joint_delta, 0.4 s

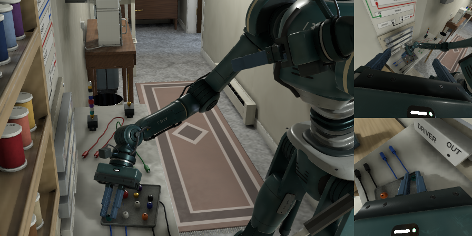R joints 35 13 -42 65 -122 47 -39, 586 -17 25, 40 61 -68, 84 -55 0, 16. L joints 23 64 26 132 -64 79 -11, 338 227 485, 46 -77 -43, -88 -48 -9, 110. Torso joints 467. Base. Camera 701 879 719, -28 -86 -43, -95 30 2

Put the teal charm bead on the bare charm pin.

R501502500506498504505495 B500500500
